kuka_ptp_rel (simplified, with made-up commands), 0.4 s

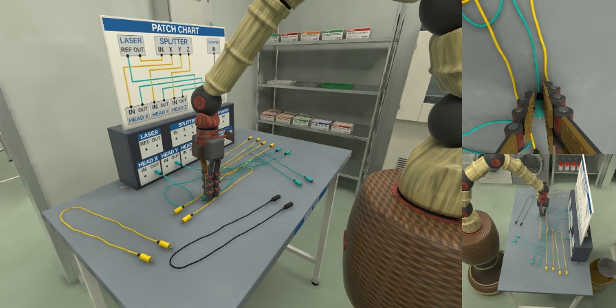R joints -5 20 32 89 4 38 -64, 602 68 22, 1 5 -100, -92 40 1, 12. Torso joints 204. Base. Camera 294 605 418, 36 -84 -40, -92 -39 -2

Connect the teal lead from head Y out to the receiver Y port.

PTP_REL {A1 1.74, A2 -5.97, A3 -1.54, A4 3.30, A5 0.29, A6 3.69, A7 2.81}
GRIP(0.0)
